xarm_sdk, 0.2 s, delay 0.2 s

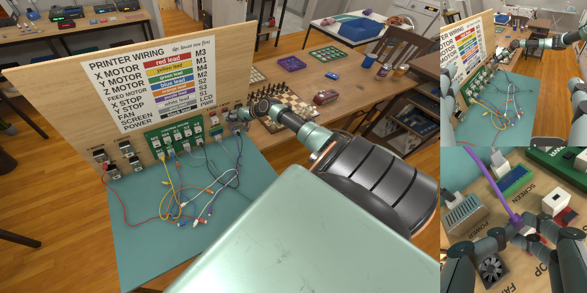R 567 -561 199, 71 10 -69, 44 70 56, 0, tips 0 -5 142, 12 16 148, -12 2 141. L 430 127 654, 0 -96 -29, -100 0 0, 126, tips 0 75 145, 12 -74 147, -12 -74 147. Base. Camera 107 -52 847, 45 -42 -78, -68 -73 0
right.set_servo_cartesian([566.9, -561.1, 198.7, 141.2, 27.0, 127.6])
right.set_gripper_position(0)
right.move_thumb(0.0, -4.5, 142.2)
right.move_index(11.5, 16.2, 148.1)
right.move_middle(-11.5, 1.6, 141.1)
left.set_servo_cartesian([430.2, 127.3, 654.3, 179.6, -73.1, -89.6])
left.set_gripper_position(850)
left.move_thumb(0.0, 75.1, 145.5)
left.move_index(11.5, -74.1, 146.5)
left.move_middle(-11.5, -74.1, 146.5)
base.move(0.0, 0.0, 0.0)

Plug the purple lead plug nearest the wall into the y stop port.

right.set_servo_cartesian([578.3, -563.9, 198.1, 141.2, 27.2, 127.5])
right.move_thumb(0.0, 16.1, 129.6)
right.move_index(11.5, -15.1, 132.5)
right.move_middle(-11.5, -2.2, 139.6)
left.set_servo_cartesian([430.5, 127.5, 654.1, 179.2, -73.2, -89.3])
base.move(-0.2, 0.1, 0.0)
